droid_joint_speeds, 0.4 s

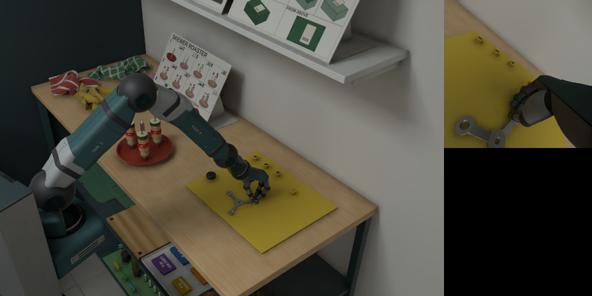R joints 29 41 102 -1 0, 597 -282 23, 0 0 -100, 87 -49 0, 6, tips 15 36 124, 24 57 125, 6 58 125. Torso joints 659. Base. Camera -461 -941 1081, 66 49 -57, 60 -80 0

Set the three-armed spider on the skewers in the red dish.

[0.00, -0.26, 0.25, 0.01, 0.01, 0.77, 0.001, -0.018, 0.000, 0.000, 0.017, 0.000, 0.000, 0.017, 0.000, 0.000, 0.000, 0.000, 0.000]
